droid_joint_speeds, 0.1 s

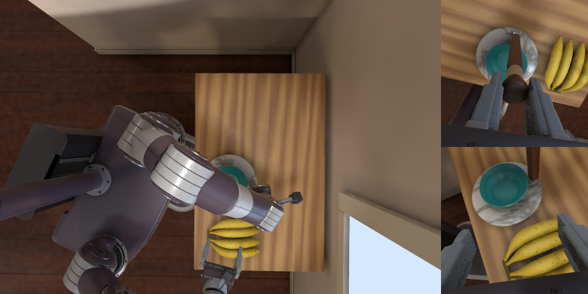R joints 2 45 6 119 67 46 14, 367 -52 1032, -14 67 -73, 98 19 -2, 94. L joints -7 7 22 112 -1 39 -143, 383 152 1139, -1 1 -100, 49 -87 -1, 28. Torso joints 853. Base. Camera 245 255 2172, -2 -2 -100, 90 43 -3

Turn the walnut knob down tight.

[0.00, 0.00, 0.00, 0.00, 0.00, 0.00, 0.00, 0.00, -0.01, -0.04, 0.02, 0.04, -0.02, -0.07, -0.09, 1.00, 0.000, 0.000, 0.000, 0.00]
